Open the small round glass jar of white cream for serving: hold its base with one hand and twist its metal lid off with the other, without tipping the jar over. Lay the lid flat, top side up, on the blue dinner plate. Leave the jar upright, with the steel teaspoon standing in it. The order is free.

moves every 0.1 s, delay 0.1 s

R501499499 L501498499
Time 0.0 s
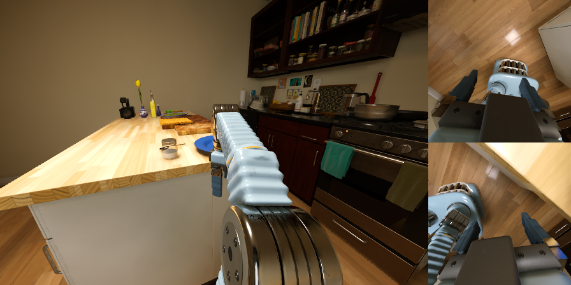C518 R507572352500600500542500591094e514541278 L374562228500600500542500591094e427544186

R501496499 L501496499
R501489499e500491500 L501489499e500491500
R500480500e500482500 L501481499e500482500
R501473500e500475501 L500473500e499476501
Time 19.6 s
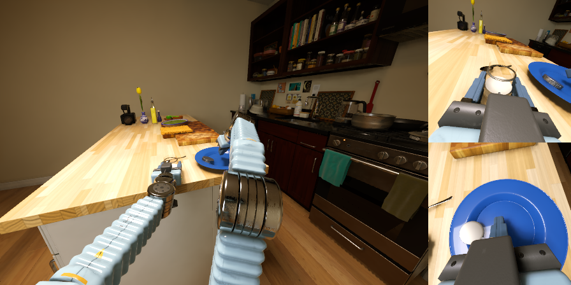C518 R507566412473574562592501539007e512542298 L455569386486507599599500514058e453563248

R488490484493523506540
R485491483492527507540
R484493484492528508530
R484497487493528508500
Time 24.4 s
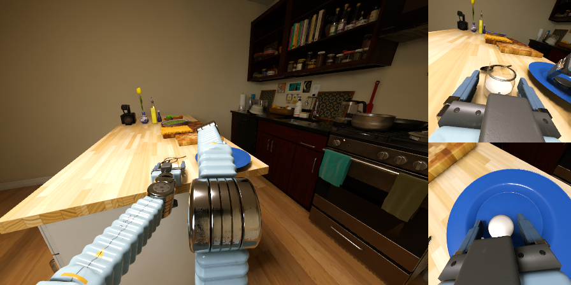C518 R507572411521571567596500471075e501540292 L455569386486507599599500514086e453563248

hold
hold
L501498498
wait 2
L501499499
hold
R500492497 L502497492
R499479493 L503494479
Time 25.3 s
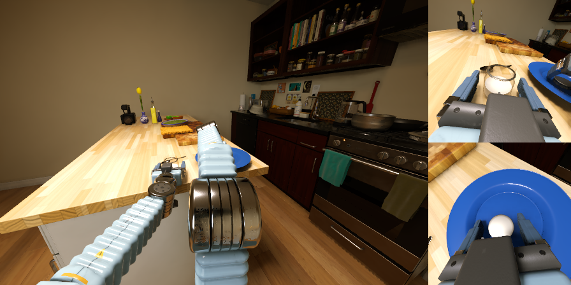C518 R507572411521571567596500470076e501540292 L455569385486507599599500514086e453562247

R493469489499494494460 L502490464
R485470485494484485460 L498488455501499500500
R477480484489473475460 L486490453500498500500
R471490483485465468460 L470492454500496500500
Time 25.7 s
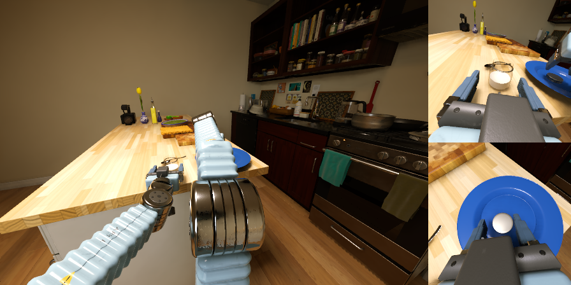C518 R502562406521572566598482489046e502540291 L454566370485506599599500515086e448552234

R467496483484460464500 L456493455500494500500
R466498485483458463500 L449493456500493500500e482484460
R466499489482457463500 L448494458499494500500e485487461
R465500493482456464500 L446494458499494500500e486489462
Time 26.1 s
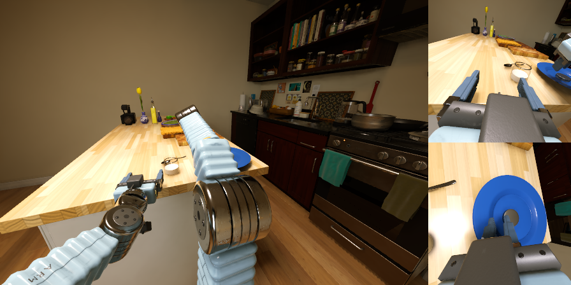C518 R489561401522577560569444545020e504541295 L436563354478506597597500522086e441546218

R463502499482454465500 L445494458500493500500e486491462
R462503505482454467500 L445493458500493500500
R462504511481454468500 L447494458500493500500
R461505516481453469500 L447494458500493500500
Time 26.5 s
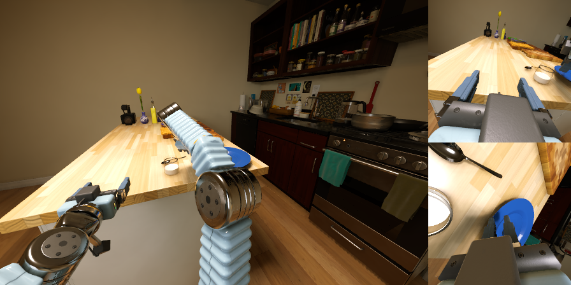C518 R474563403523581554502444583020e505545311 L416562339469506595595500531086e435543204

R462506518482454471500 L448494458500493500500
R465506518485458474500 L450493460500493500500
R470505514488465479500 L456494465500494500500
R478503511491474485500 L465495472500496500500
